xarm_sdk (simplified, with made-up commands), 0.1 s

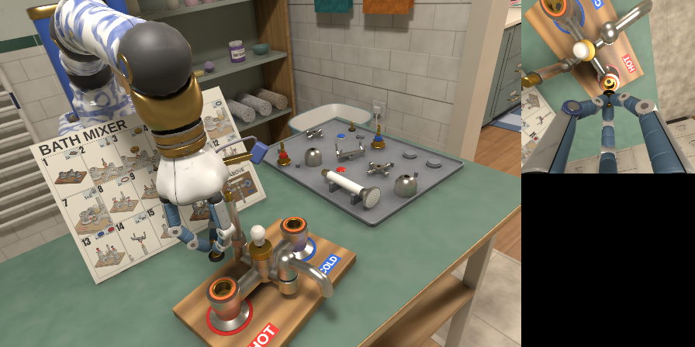R 715 -9 180, 4 1 -100, 65 -76 2, 3, tips 0 -7 146, 9 5 146, -8 5 146. Base. Camera 1068 -121 498, -74 43 -52, 57 81 -13
arm.set_servo_cartesian([715.4, -9.2, 180.3, 178.8, -2.3, 40.8])
arm.set_gripper_position(15)
arm.move_thumb(0.0, -7.4, 146.3)
arm.move_index(9.3, 5.3, 146.2)
arm.move_middle(-8.4, 4.8, 145.9)
base.move(0.0, 0.0, 0.0)

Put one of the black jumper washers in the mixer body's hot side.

arm.set_servo_cartesian([717.2, -14.2, 143.4, 179.2, -1.3, 39.7])
arm.set_gripper_position(0)
arm.move_thumb(0.0, 0.9, 141.8)
arm.move_index(-1.9, -1.0, 139.9)
arm.move_middle(1.8, -1.5, 139.8)
base.move(0.1, -0.1, 0.0)
